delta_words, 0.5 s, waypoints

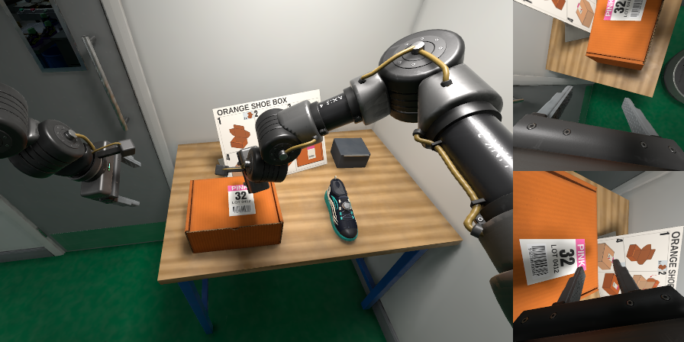R -35 498 506, -27 73 63, -29 -68 67, 50. L -294 428 400, 19 87 46, 12 44 -89, 88. Base. Camera 694, 0 70 72, 100 0 0

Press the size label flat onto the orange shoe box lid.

R right 94 up 47 near 18 tipnear 5 ccw 2 tipright 3 open 20 L right 2 tipaway 0 B500500500
